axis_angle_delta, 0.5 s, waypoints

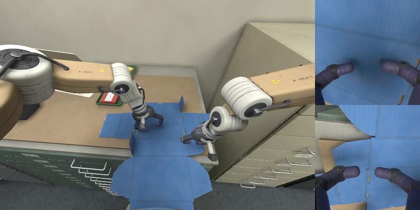R 346 -147 65, 20 15 -97, -1 99 15, 21, tips 0 -19 130, 0 18 131. L 435 24 44, 0 -30 -95, -18 94 -30, 41, tips 0 30 130, 0 -28 130. Base. Head 0 46. Camera 99 0 551, 69 0 -72, 0 -100 0

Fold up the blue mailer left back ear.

right position: 0.0 -0.2 0.0; rotation: -0.92 -0.39 -0.06 0.3; gripper: 0.5; thumb: 0.0 0.8 0.0; index: 0.0 -0.9 0.0
left position: 0.8 -1.8 0.0; rotation: -0.21 0.34 0.92 20.6; gripper: 4.9; thumb: 0.0 0.4 0.2; index: 0.0 -0.5 0.2
base: 0.0 0.1 0.0
head: -0.2 -0.1
